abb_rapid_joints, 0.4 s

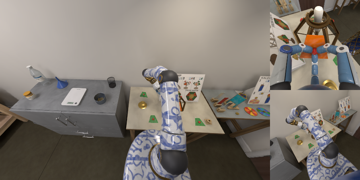R joints 3 57 17 73 -51 97 -93, 526 -99 204, -41 -69 -59, -62 69 -38, 13, tips 0 -16 131, 12 7 131, -12 6 132. Torso joints 590. Base. Camera 18 154 832, 66 2 -75, 3 -100 0
MoveAbsJ [2.5,57.0,17.3,73.5,-50.5,96.7,-93.3], vmax, fine, tool0;
g_MoveTo 12.7;
Set_thumb [0.0,-15.7,131.3];
Set_index [11.8,6.5,131.3];
Set_middle [-12.3,6.3,131.6];
Set_torso [590.5];
Set_base [0.0,0.0,0.0];

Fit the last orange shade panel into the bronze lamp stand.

MoveAbsJ [2.8,56.6,17.3,74.7,-50.5,96.0,-93.1], vmax, fine, tool0;
g_MoveTo 0.0;
Set_thumb [0.0,-8.1,126.6];
Set_index [1.5,0.6,123.9];
Set_middle [-1.9,-0.3,124.4];
Set_base [0.0,0.2,0.0];
